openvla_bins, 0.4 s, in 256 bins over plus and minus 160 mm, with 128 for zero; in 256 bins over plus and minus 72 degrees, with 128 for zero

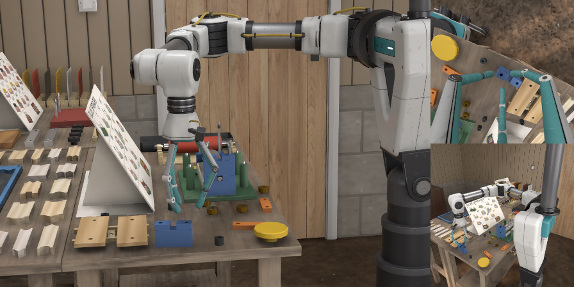R -65 130 1541, 2 97 24, -100 2 1, 44, tips 0 -28 199, 25 14 200, -25 14 200. Base. Camera 588, -2 -97 -24

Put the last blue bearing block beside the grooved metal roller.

129 136 130 128 128 128 64 128 128 128 128 128 128 128 128 128 128 128 128
